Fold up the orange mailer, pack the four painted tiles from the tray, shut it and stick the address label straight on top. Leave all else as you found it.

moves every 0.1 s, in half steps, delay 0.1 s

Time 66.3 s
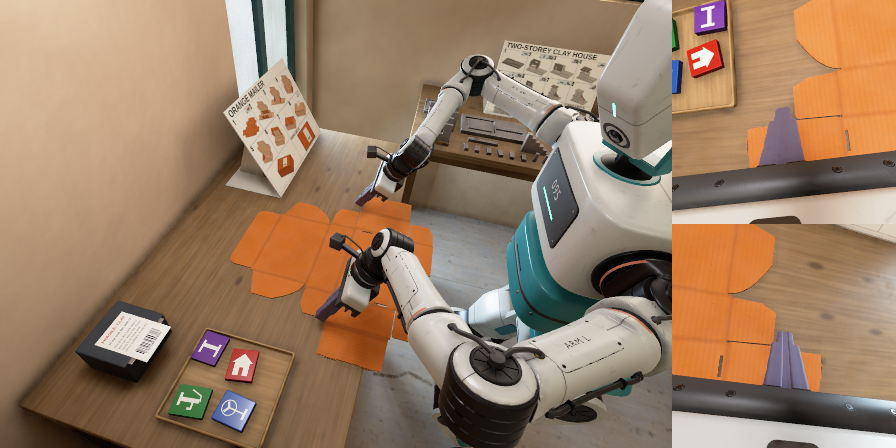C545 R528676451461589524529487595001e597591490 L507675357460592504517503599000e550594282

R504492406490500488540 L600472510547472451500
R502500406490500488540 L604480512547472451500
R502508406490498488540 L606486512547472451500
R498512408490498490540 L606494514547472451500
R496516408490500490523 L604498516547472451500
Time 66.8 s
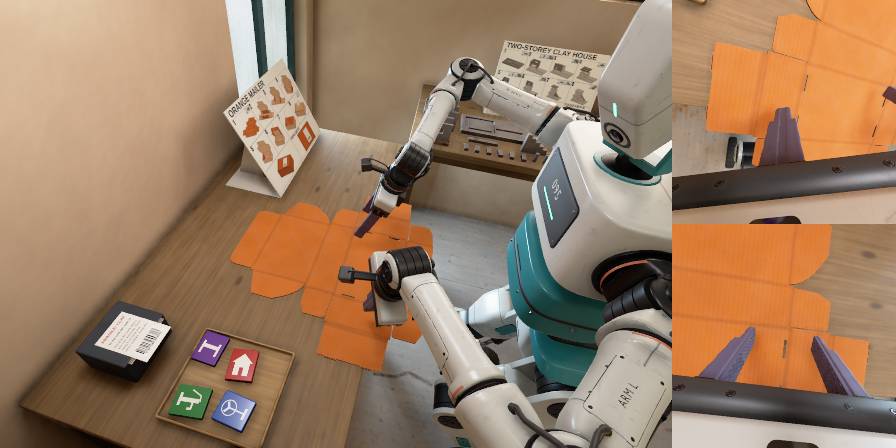C545 R529675428470594517528492596092e586591478 L532669360494593537486463592000e561598265

R496520408490500488500 L604504518547472451500
R496524408490498488500 L605512522547472449500
R494526410488498490500 L601524526547472449500
R492526418488500492500 L593530526547472453500
R495526450494500494500 L575536524541476459500
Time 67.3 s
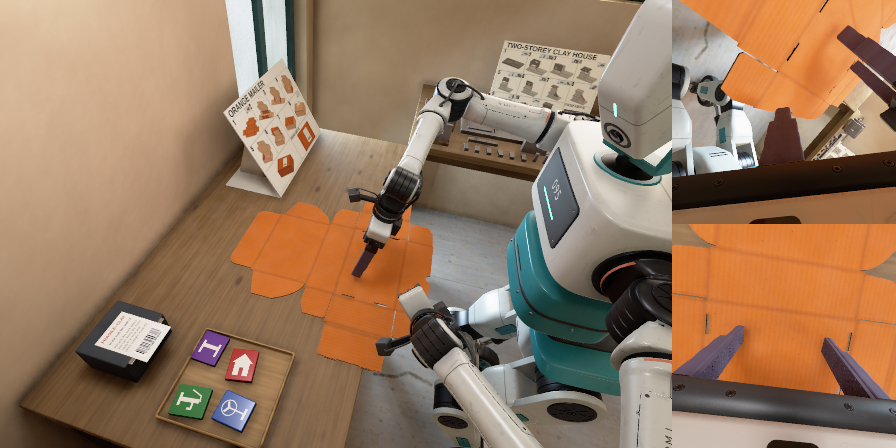C545 R528681402481598507527498596115e576597461 L560671365517564575442445560000e580607250

R498526484 L555542523533480465500
R500526500 L545544523529482469500
R500520504 L532542519525484473500
L516538516520488480500
L506522510512494490500
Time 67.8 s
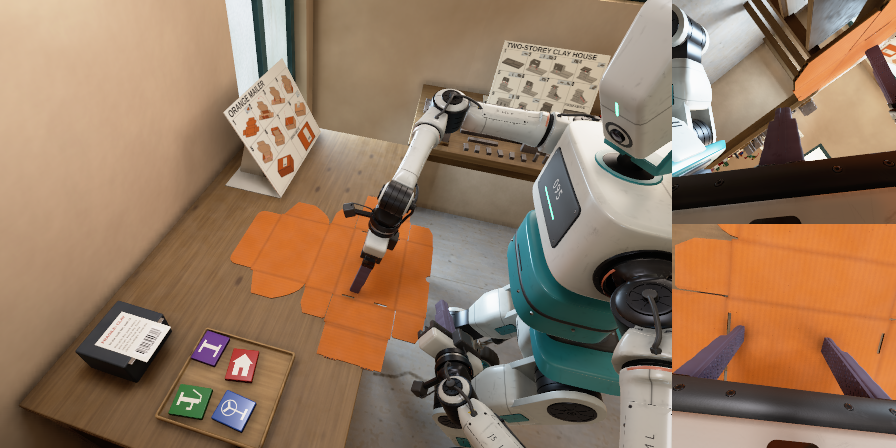C545 R527684395483598505527500596115e574601456 L576683371516531594416455529000e583619249

hold
hold
hold
hold
hold
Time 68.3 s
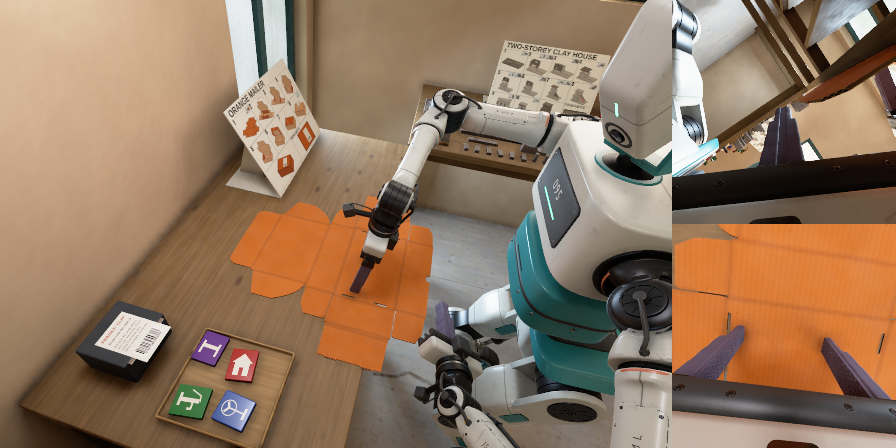C545 R527684395483598505527500596115e574601456 L577685373514525596413457524000e583623251

L498500502
L496500502
hold
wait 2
L482524506500498498500
L466542511e490538518
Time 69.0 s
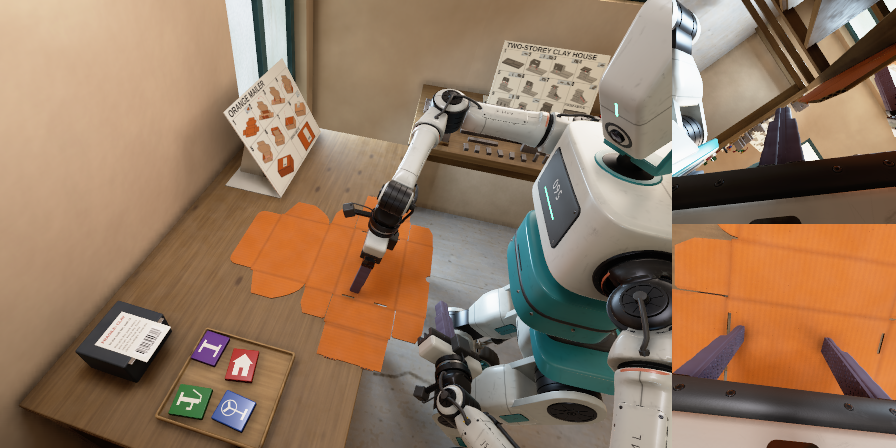C545 R527684395483598505527500596115e574601456 L576686373514525596413457524000e582625252

L468520509e496524510
L478486504e498498500
L480458504
L472442507
L460436511498498492500
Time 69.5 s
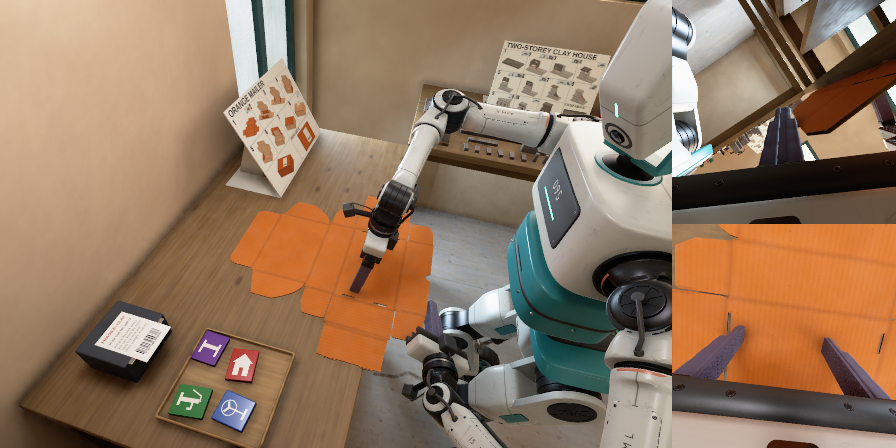C545 R527684395483598505527500596115e574601456 L570686375514525596412458524000e582626252

L452436515496500484500
L440446517493500474500
L432460520491500466500
L428482520491500470500
L430502518494500478500
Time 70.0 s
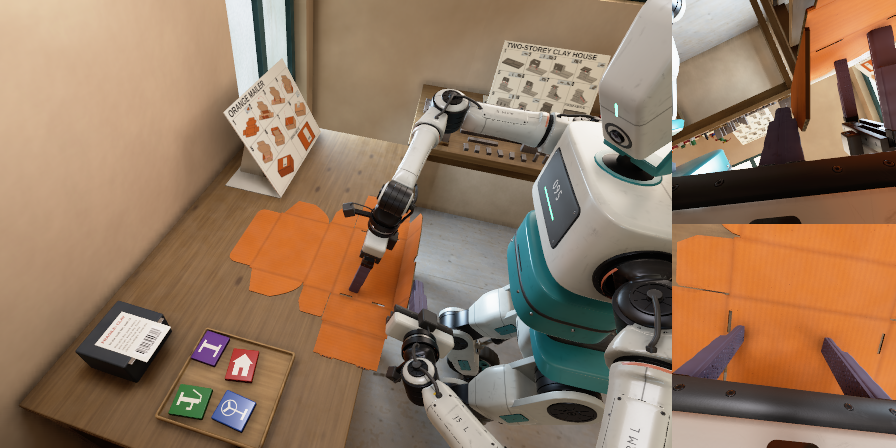C545 R527684395482598505527500596115e574601456 L558671378519527594406476525000e575619254

L440518515496498484500
L452528511498498490500e469512531
L466532507
L476532505
L488524502
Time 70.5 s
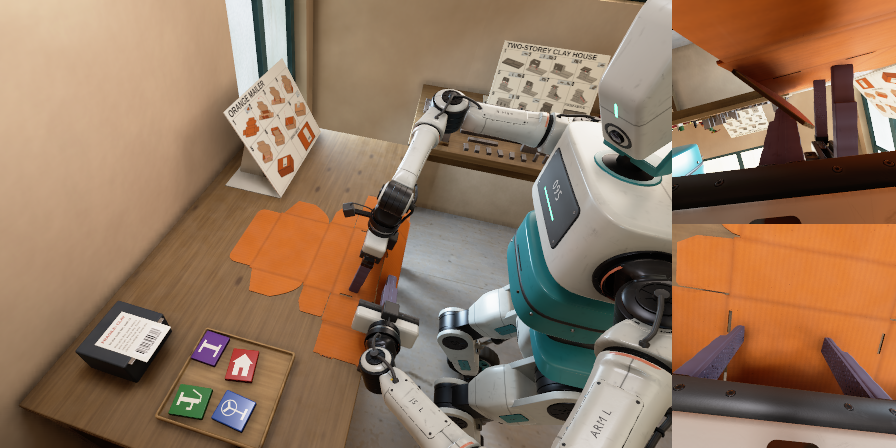C545 R527684395483598505527500596115e574601456 L544674382522527594404489526000e566622263

hold
hold
hold
hold
hold
